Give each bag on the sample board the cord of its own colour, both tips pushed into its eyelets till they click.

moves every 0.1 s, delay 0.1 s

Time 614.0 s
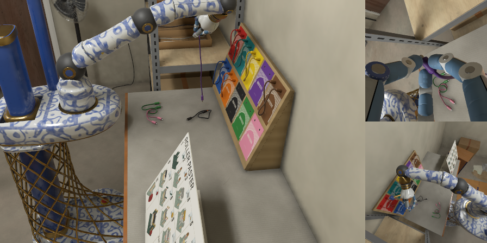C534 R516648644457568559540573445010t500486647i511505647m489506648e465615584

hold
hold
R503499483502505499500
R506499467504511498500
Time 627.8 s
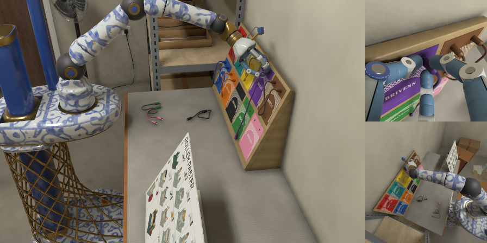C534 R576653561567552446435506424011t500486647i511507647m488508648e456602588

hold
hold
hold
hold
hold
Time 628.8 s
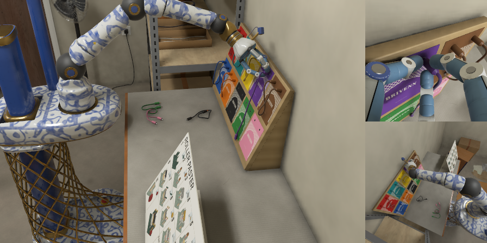C534 R577653561567552447435506424012t500487646i512507647m487508648e456602588

R500501499t500495501i502502500m498501500
Rt500493501i503502500m497502500
Rt500492502
Rt500492502
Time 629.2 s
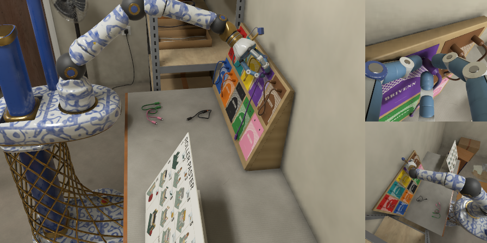C534 R576653561567552447435506424017t500485645i515509647m485510648e456602588

Rt500492502
R501500501501498499500t500492502
R500500499504491495500t500491503
R498500496507483492500t500491503
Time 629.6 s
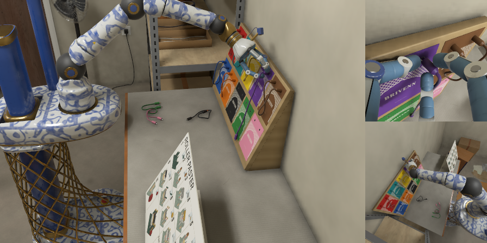C534 R576653561569551449437508422020t500484645i516509647m484511648e455602587

R497500495508480492500t500491503e481480497
R497503495509480492500t500492503
R497505496509480492500t500495502e497505528
R496503495509479492500e505511519
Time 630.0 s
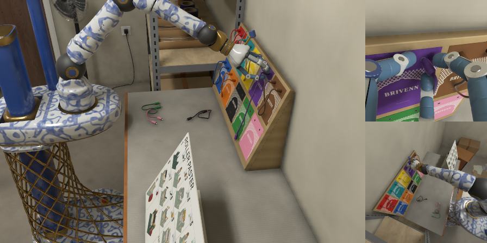C534 R575654560586546479464525410025t500476648i516509647m484511648e448595589

R498498494508481491500t500501500e509509501
R499498495505489495500t500506498m499500499e507505494
Rt500507498i500500499m500499499
Rt500506499
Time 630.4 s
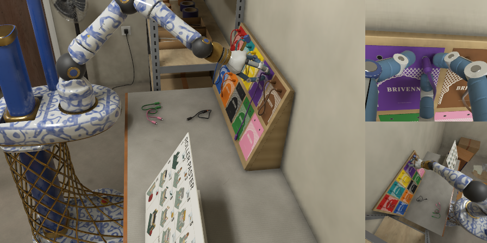C534 R575654559592539502487535407024t500478647i516509647m484511648e451598592

Rm501499499
Rm501499499
hold
hold
hold
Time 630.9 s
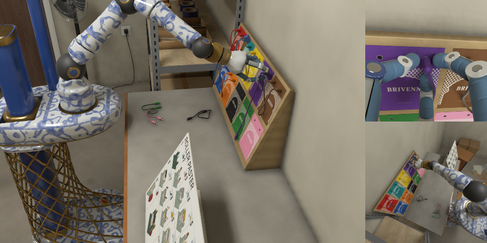C534 R575654559592539502487535407020t500482647i516509647m484509647e451598592

hold
hold
hold
hold
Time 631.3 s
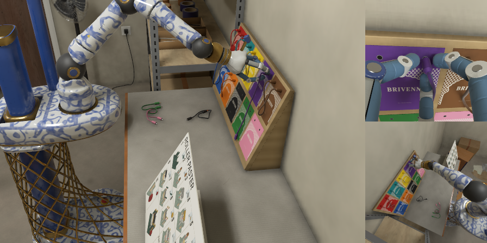C534 R575654559592539502487535407020t500482647i516509647m484509647e451598592

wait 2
Rt500504500i497498500m503498500
Rt500506500i496497500m504497500
Rt500506500i496497500m504497500
Ri496497500m504497500
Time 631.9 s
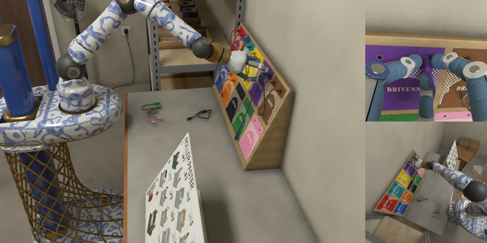C534 R575654559592539502487535407013t500487647i513507647m487508647e451598592

Rt500503498i496498498m504498498
Rt500508496i490495495m510494495
Rt500511495i487493493m513493493
Rm513493493
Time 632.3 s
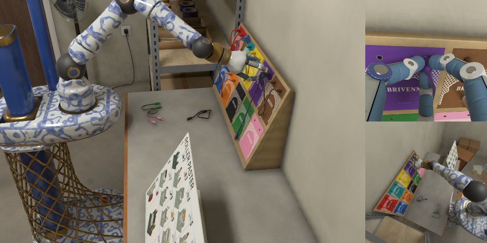C534 R575654559592539502487535407007t500490646i511506646m489506646e451598592

Ri488493493
hold
R500500500t500508496i489494494m512494494
R501501500i490495494m511494494
R503501500t500507497i490495495m510494495
R504501500i491495495m510495495
R505502501t500508496i490494494m511494494
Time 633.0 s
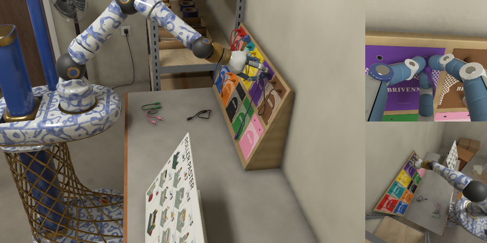C534 R575654559592539502487535407007t500491646i510506646m489506646e451598592

R506503501i489494494m512493494
R507503501t500509495i488493493m512493493
R507503501m513493493
R506502501t500509495i487493493m513492492
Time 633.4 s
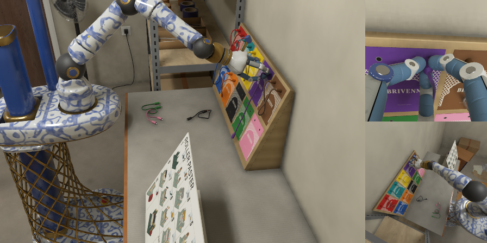C534 R576654559592539502487535407006t500491646i510506646m489506646e452599592

Rt500510495i486492492m514492492
Rt500511494i485491491m516491491
Rt500512494i484491490m517490490
hold
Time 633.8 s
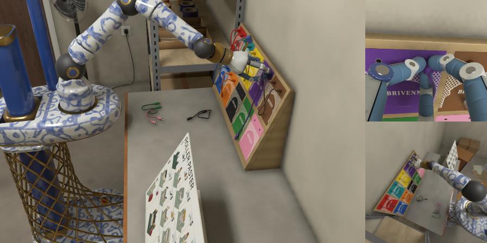C534 R577654559592539502487535407006t500491646i510506646m489506646e452600592

R504502500
R501500500
R497498499
R496498499
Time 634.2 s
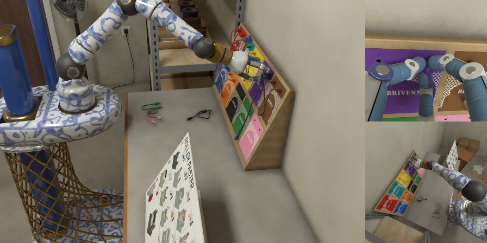C534 R577654559592539502487535407006t500491646i510506646m489506646e452599592

Rt500510494i486493492m514492491
Rt500511494m515492491
Rt500510495m514493492
Ri487493492
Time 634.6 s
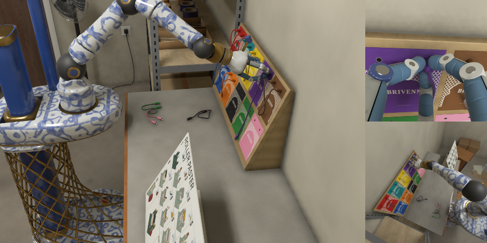C534 R576654559592539502487535407006t500491646i511505646m489506646e451599592

hold
Rt500509495i488494493m513493493
hold
Rm512493493
Ri488494494m512494493
hold
R498498500t500508496i489495494m511494494
R499499500t500499498i497499496m503498496
R500499500t500483501i512507500m489507500
Rt500475500i522513500m479513500
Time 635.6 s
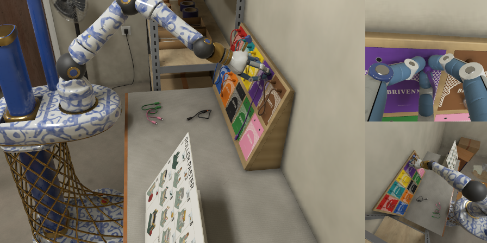C534 R576654559592539502487535407008t500490646i511506646m489506647e451599592

R498498500t500475501i522514502m477514501
R497498500i514509501m485509501
R494497500500499500500i506504500m494504500
R485493501499499501500
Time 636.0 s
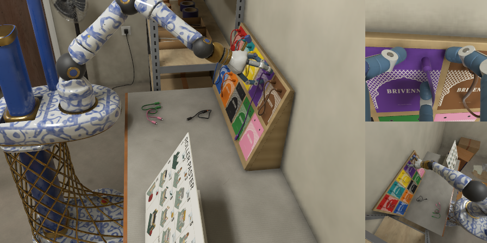C534 R576654559592539502487535407058t500463647i532518647m468519647e451598592

R476489501496498502500
R472487501487493505500
R474488501478488509500
R479493500474485512500
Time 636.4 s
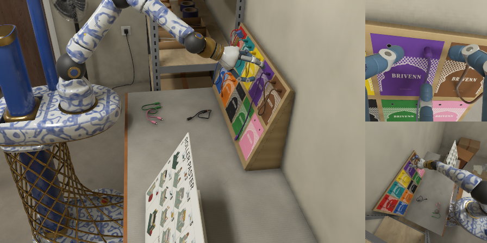C534 R566650559591542503491526404062t500461647i534520647m466520647e443591592

R483499499473484512500e491494502
R488507498474483512500
R492513498475481512500
R495518496476480511500
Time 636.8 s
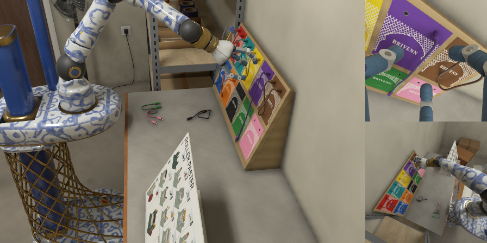C534 R558650559582558503514486402062t500461647i534520647m466520647e439588592

R496522496477479511500
R496523496478478511500
R497523496479477511500
R497523496481477511500
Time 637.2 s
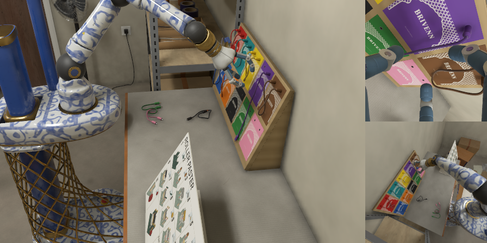C534 R556659558570572504548458423062t500461647i534520647m466520647e444592592

R497523496482476511500e517515499
R497523496482475511500
R498523496483474511500
R500521497485473511500
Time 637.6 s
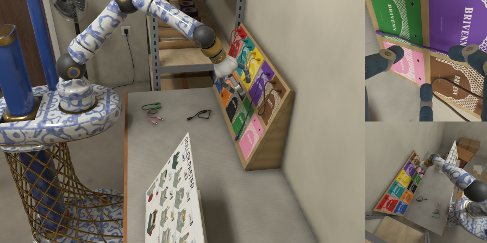C534 R554670556555583505578451461062t500461647i534520647m466520647e451598591

R503518498487474510500
R508512499490478508500
R511506501493483506500
R507503501496491503500
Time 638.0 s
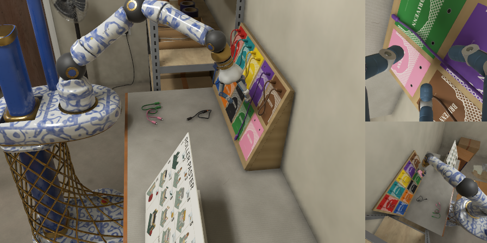C534 R555678555540591505591460504062t500461647i534520647m466520647e459606587

hold
hold
hold
hold
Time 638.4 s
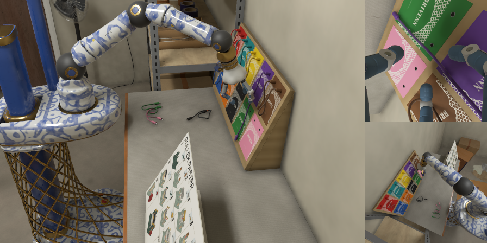C534 R557679555537593505592462513062t500461647i534520647m466520647e461608586

hold
hold
hold
hold
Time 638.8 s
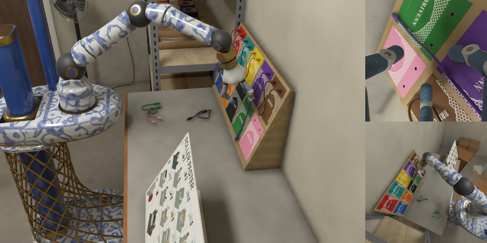C534 R557679555537593505592462513062t500461647i534520647m466520647e461608586

hold
hold
hold
hold
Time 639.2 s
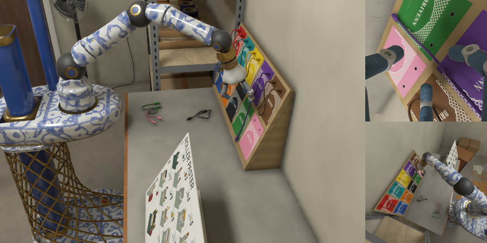C534 R557679555537593505592462513062t500461647i534520647m466520647e461608586

hold
hold
hold
hold
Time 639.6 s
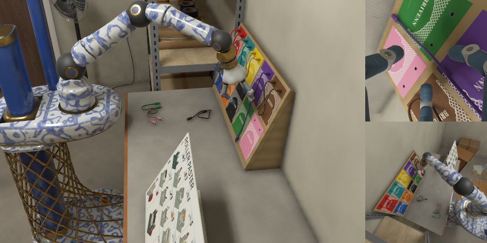C534 R557679555537593505592462513062t500461647i534520647m466520647e461608586

hold
hold
hold
hold
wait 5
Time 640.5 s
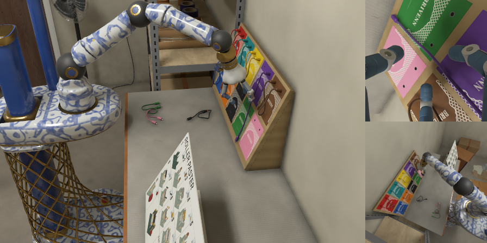C534 R557679555537593505592462513062t500461647i534520647m466520647e461608586

hold
hold
hold
hold
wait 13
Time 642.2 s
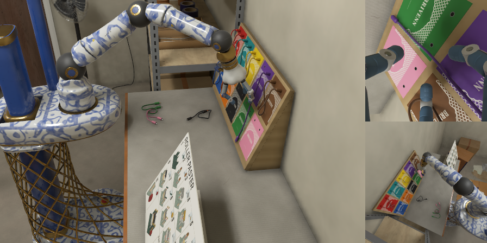C534 R557679555537593505592462513062t500461647i534520647m466520647e461608586

hold
hold
hold
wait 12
R495511497500500498500t500504500i497498500m503498500
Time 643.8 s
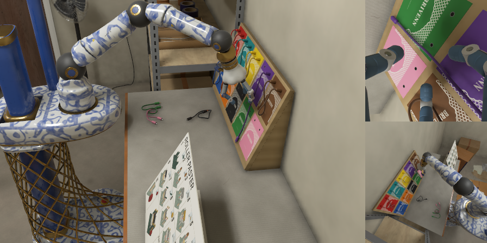C534 R557679555537593505592462513062t500461647i534520647m466520647e461608586

R489523494501500495500t500509500i492495500m508495500e495494504
R485531492501500494500t500513500i489494500m511494500
R483536491501500493500t500513500i489494500m511494500
R482539490501500492500t500512500i489494500m511494500
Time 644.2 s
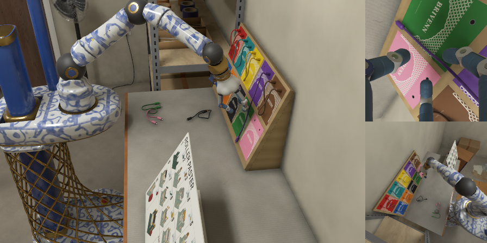C534 R552690552544589507589455512042t500472647i526515647m475515647e459606587

R482538491501500492500t500509497i489494496m511493496
R485533494501500494500t500502500i498499500m502499500e501498486
R489528497500500496500t500502499i498498499m502498499e504503489
R493522499500500498500t500512495i485491493m515491493
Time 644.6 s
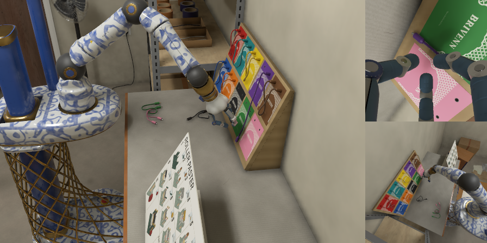C534 R546706549554584508583446511022t500481646i517510645m484510646e458603580

R495515499500500498500t500500501i500500501m500500501
R497508499t500504499i494497498m506497498
Rt500493503i508504504m492504504
Ri505503502m495503502
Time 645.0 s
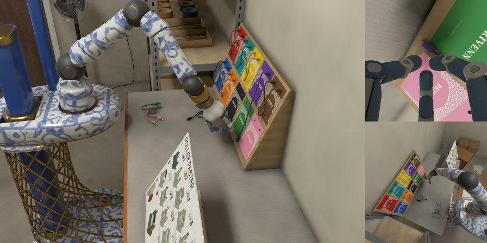C534 R544711549556583508582444511010t500486645i511506644m489506644e459605577

R500500500
hold
hold
hold
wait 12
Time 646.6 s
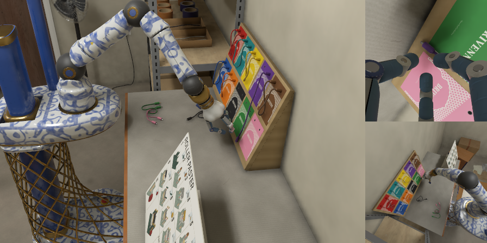C534 R544712549556583508582444511022t500481646i516509646m484509646e459605577

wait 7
R508510502498499506500
R515519504496499512500
R518522504494499513500
R516519504495499511500
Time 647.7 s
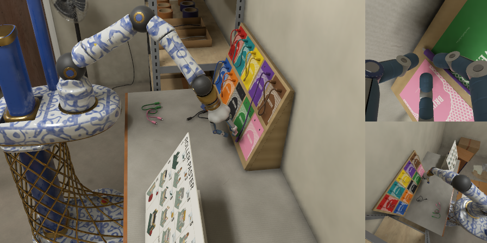C534 R548717550545589505588455515022t500481646i516509646m484509646e463611580

R512514503497500507500
R509510502
R505505501
hold
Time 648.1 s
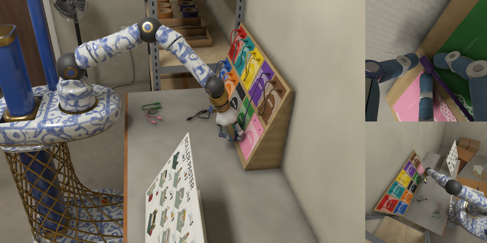C534 R553723551537593501592463517021t500481646i516509646m484509646e469623585

hold
Ri500501501
Rm499502501
hold
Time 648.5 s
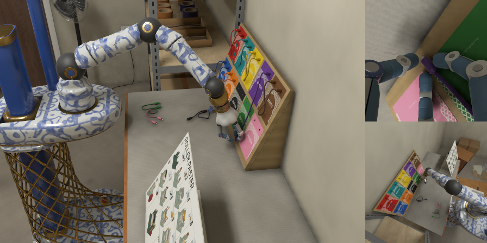C534 R553723551537593501591463517021t500481646i516509646m484508646e469624585

Ri501501501
hold
Ri501502501m499503501
hold
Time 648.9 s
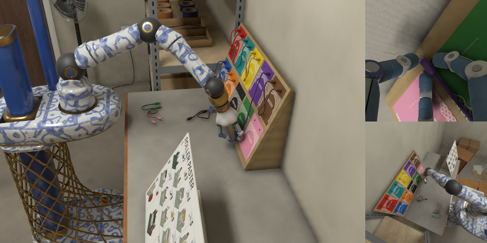C534 R553723551537593501591463517021t500481646i516509647m484508646e469624585

hold
hold
Ri502502500m498503501
hold
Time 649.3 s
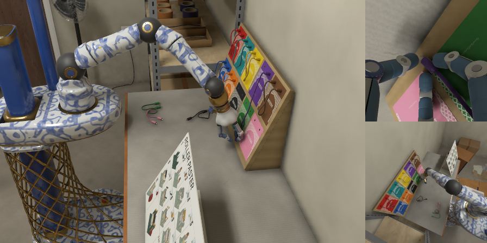C534 R553723551537593501591463517021t500481646i516509647m484509646e469623585

hold
Rm498504502
Ri501502501
R502502500
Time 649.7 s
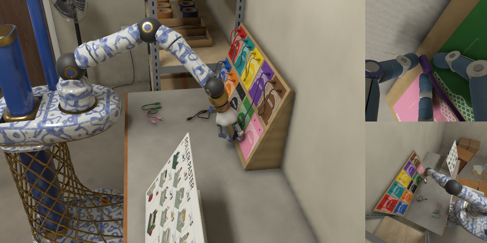C534 R553723551537593501591463517022t500481646i517509646m484509646e469624585

R503505500501500500500i501502501
R503506500
Rm497505501
Rm497506502
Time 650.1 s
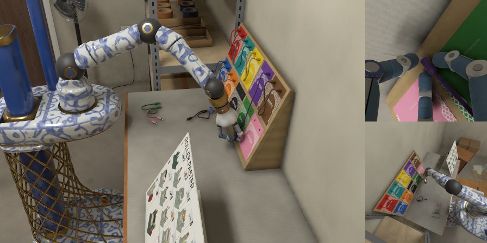C534 R553724551538593502591463516020t500481646i517508646m485507646e469624584

Ri501504502m497507502
Ri501505502m496507502
Rm496508502
Rm496508503
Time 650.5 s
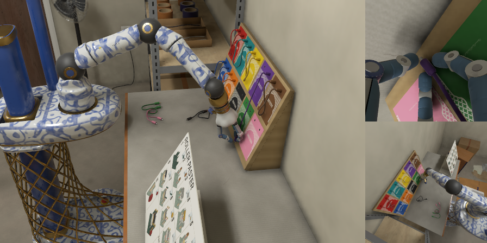C534 R553724551538593502591463516020t500481646i516508646m484508646e469624584

Ri502506502
Rm496509503
R504503500i502506502
hold
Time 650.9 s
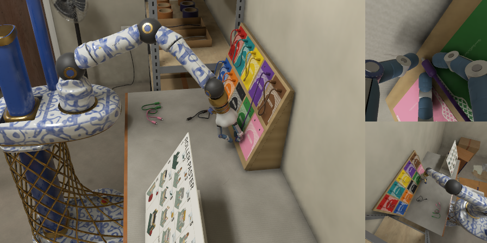C534 R553724551538593502591463516021t500481646i516508646m484508646e469624584

Ri502507502
Rm495510503
hold
hold
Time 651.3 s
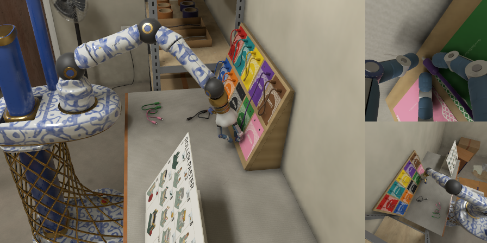C534 R553724551538593502591463516021t500481646i516508646m484508646e469624584

Ri502508502m495511503
Rm495511504
Ri503508502
R503503500503501501500i503508502m495512504
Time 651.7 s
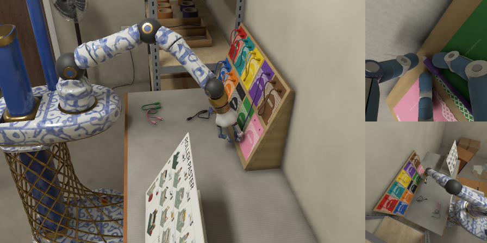C534 R553724551537593502591463516021t500481646i516508646m484508646e469624584

R501502499509503501500m494512504
R502502498510504501500i502508502
R505502499
R507502500m492509503
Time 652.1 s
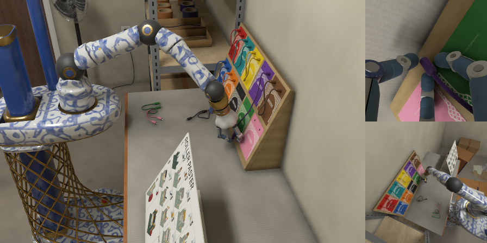C534 R552724550536593510592463508022t500481646i517510647m486511647e470624580

hold
R505503500i501507501
hold
Ri501508501m491511503
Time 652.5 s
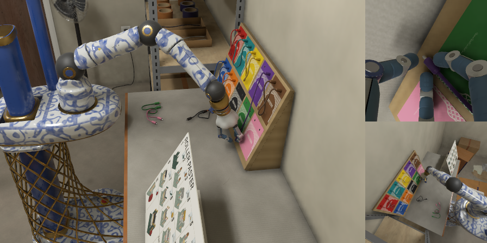C534 R552724550536593510592463508021t500481646i517509647m485509646e470625580

Rt500506500i488494498m512492497
Ri486493496m513492496
hold
Ri493501498m508499497
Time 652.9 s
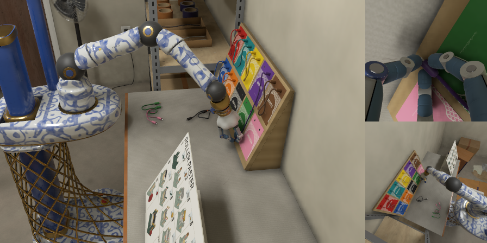C534 R553725550536593510592463508010t500485647i512503646m489503646e470625580

Rt500503499i492503498m509500497
Rt500504499m510499497
Rt500505498i493503498m510498497
hold
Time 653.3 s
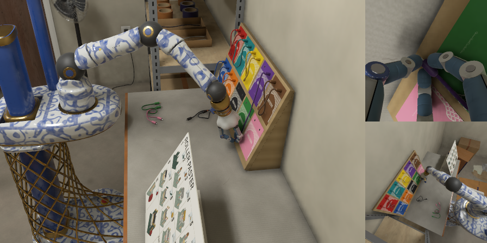C534 R553725550536593510592463508010t500486647i513504646m490503646e470625579

hold
hold
R498499500
R495498499
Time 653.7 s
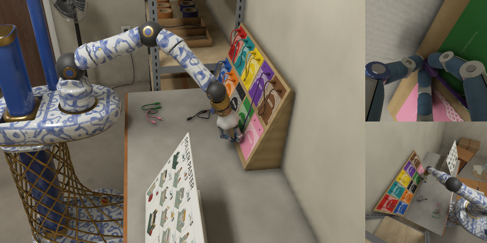C534 R553725550536593510592463508009t500487647i513504647m490504647e470625579

R491495498
R489492498t500496502m510496496e496490503
R489490499t500493503i492499497e495489505
R490490499t500492503i491498496m510496496
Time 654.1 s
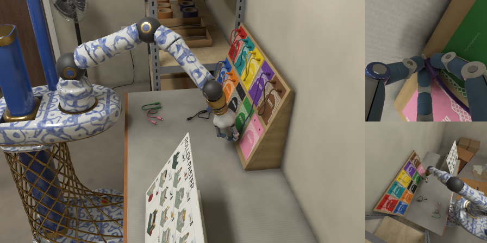C534 R549722550537592510592463508009t500487647i514507647m491502647e469621580

R493494499t500499500
Rt500503499i491497496m509498497
R500500500m508499498
hold
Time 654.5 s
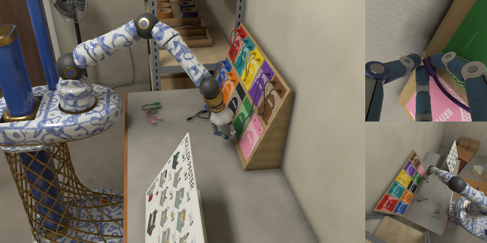C534 R547720549537593510592463508010t500485647i514507648m492499647e467618581

hold
hold
hold
hold
